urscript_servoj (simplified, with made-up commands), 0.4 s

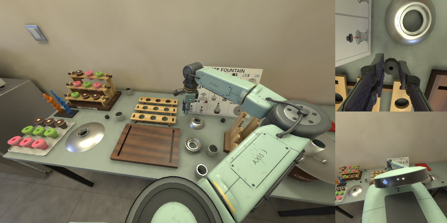R joints 57 105 -90 101 -75 87 -51, 729 -43 75, 0 0 -100, -100 -10 0, 23. Torso joints 619. Base. Camera 237 10 550, 70 9 -71, 12 -99 0
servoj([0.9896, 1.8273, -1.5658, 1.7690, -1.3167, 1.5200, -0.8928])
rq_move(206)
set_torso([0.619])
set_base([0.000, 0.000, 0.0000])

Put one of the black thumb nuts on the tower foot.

servoj([1.0992, 1.8683, -1.4787, 1.6605, -1.2632, 1.6246, -1.1794])
rq_move(226)
set_base([0.000, 0.000, -0.0001])
